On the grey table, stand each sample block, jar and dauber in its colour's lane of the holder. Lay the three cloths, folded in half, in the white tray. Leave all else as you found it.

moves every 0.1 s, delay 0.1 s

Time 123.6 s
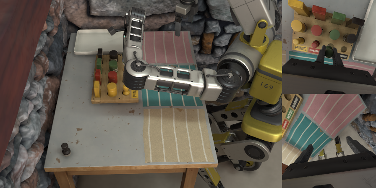C548 R544705532500600500555500584110e606633566 L479728510474597499498500600023e493682439

L499522500e499510499
L500513500e499508499
L500506500e500503500
Re499499501 Le500501500
L500501500
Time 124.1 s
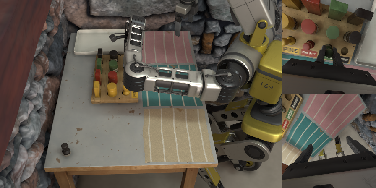C548 R544705532500600500555500584110e606633566 L479737510474597500498500600023e493686438

hold
hold
hold
hold
L500501500
L500502500
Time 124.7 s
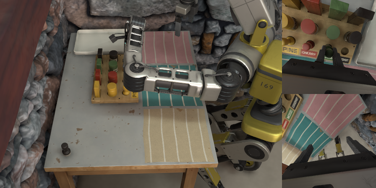C548 R544705532500600500555500584110e605633566 L479737510474597500498500600023e493686438

L500503500
L500503500
L500503500
L500503500
L500504500
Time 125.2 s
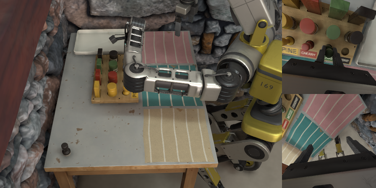C548 R544705532500600500555500584110e605633566 L479739510474597500498500600023e493687438

L500504500
L500504500
L501505500
L501505500
L501504500
